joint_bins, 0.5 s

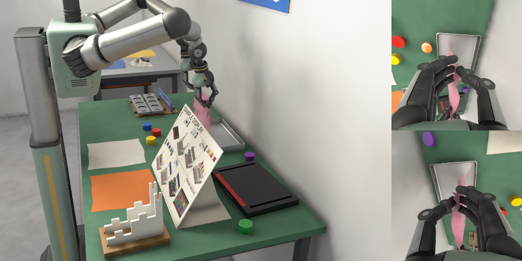R joints 115 27 -115 105 -69 6 -14, 568 -126 1048, 21 0 -98, -98 0 -21, 0, tips 0 -8 143, 23 7 146, 0 10 147, -23 6 145. L joints 116 19 -114 102 -69 9 -8, 566 74 1061, 22 0 -98, 98 1 22, 0, tips 0 7 143, 23 -7 145, 0 -10 146, -23 -7 146. Torso joints 784. Base. Camera 90 -1537 1617, 26 87 -43, 96 -28 1

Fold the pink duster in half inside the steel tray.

119 129 126 135 132 118 133 0 128 128 128 128 128 128 128 128 128 128 128 128 120 129 126 137 132 116 135 0 128 128 128 128 128 128 128 128 128 128 128 128 128 128 128 128
